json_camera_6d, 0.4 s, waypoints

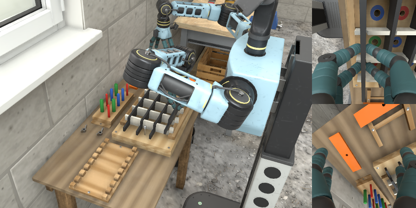R 28 -254 1528, -4 81 59, 63 48 -61, 112, tips 19 -66 131, 19 66 131, -19 66 131, -19 -66 131. L 90 0 1282, -5 81 59, -93 -25 27, 2, tips 18 8 131, 19 -10 131, -19 -10 131, -19 8 131. Base. Camera 836, 4 -81 -59
{"right": {"position": [0.028, -0.254, 1.528], "rotation": [0.779, -0.341, 0.526, 0.625, 0.481, -0.615], "gripper": 0.112, "thumb": [0.019, -0.066, 0.131], "index": [0.019, 0.066, 0.131], "middle": [-0.019, 0.066, 0.131], "ring": [-0.019, -0.066, 0.131]}, "left": {"position": [0.090, 0.000, 1.282], "rotation": [-0.364, 0.535, -0.763, -0.930, -0.252, 0.267], "gripper": 0.002, "thumb": [0.018, 0.008, 0.131], "index": [0.019, -0.010, 0.131], "middle": [-0.019, -0.010, 0.131], "ring": [-0.019, 0.008, 0.131]}, "base": [0.000, 0.000, 0.000]}

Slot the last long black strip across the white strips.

{"right": {"position": [0.028, -0.254, 1.529], "rotation": [0.779, -0.341, 0.525, 0.625, 0.481, -0.615], "gripper": 0.112, "thumb": [0.019, -0.066, 0.131], "index": [0.019, 0.066, 0.131], "middle": [-0.019, 0.066, 0.131], "ring": [-0.019, -0.066, 0.131]}, "left": {"position": [0.088, 0.003, 1.287], "rotation": [-0.364, 0.536, -0.762, -0.930, -0.252, 0.267], "gripper": 0.000, "thumb": [0.018, -0.005, 0.124], "index": [0.019, 0.012, 0.119], "middle": [-0.019, 0.014, 0.118], "ring": [-0.019, -0.013, 0.120]}, "base": [0.000, 0.000, 0.000]}
